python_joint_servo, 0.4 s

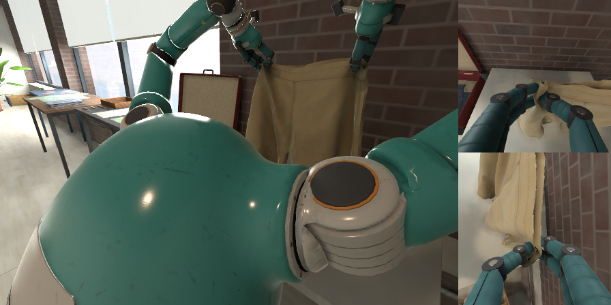R joints 143 68 -53 103 102 -101 70, 469 -104 545, 54 25 -80, 83 1 56, 0, tips 0 -9 146, 12 4 148, -12 5 148. L joints 148 77 -59 121 -91 104 -14, 463 167 542, 78 1 -62, 1 -100 0, 0, tips 0 13 145, 12 -1 147, -12 -3 146. Torso joints 381. Base. Camera -156 -279 552, 67 64 -38, 69 -72 0
right.servo_j([2.492, 1.191, -0.917, 1.803, 1.786, -1.758, 1.216])
right.gripper.move(0.000)
right.move_thumb(0.000, -0.009, 0.146)
right.move_index(0.012, 0.004, 0.148)
right.move_middle(-0.012, 0.005, 0.148)
left.servo_j([2.586, 1.349, -1.031, 2.114, -1.582, 1.808, -0.253])
left.gripper.move(0.000)
left.move_thumb(0.000, 0.013, 0.145)
left.move_index(0.012, -0.001, 0.147)
left.move_middle(-0.012, -0.003, 0.146)
torso.move(0.381)
base.move(0.000, 0.000, 0.000)

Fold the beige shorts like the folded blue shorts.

right.servo_j([2.496, 1.191, -0.915, 1.808, 1.789, -1.760, 1.221])
right.move_thumb(0.000, 0.015, 0.133)
right.move_index(0.012, -0.015, 0.137)
right.move_middle(-0.012, -0.015, 0.137)
left.servo_j([2.590, 1.351, -1.028, 2.118, -1.577, 1.812, -0.249])
left.move_thumb(0.000, -0.008, 0.134)
left.move_index(0.012, 0.016, 0.137)
left.move_middle(-0.012, 0.012, 0.137)
base.move(-0.067, 0.008, 0.000)
